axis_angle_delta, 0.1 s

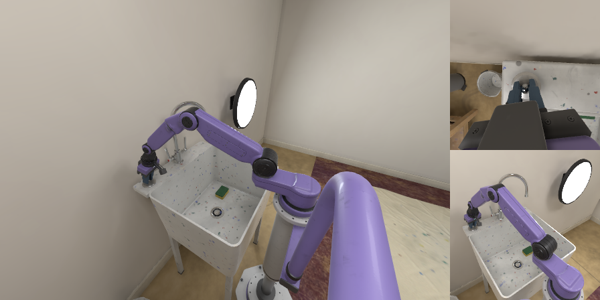R 676 141 337, 33 8 -94, 23 -97 0, 19. Camera 26 463 898, 43 -73 -53, -86 -51 0

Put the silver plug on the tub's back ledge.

position: 0.0 0.0 -0.1; rotation: 0.66 -0.32 0.68 0.1; gripper: 5.0
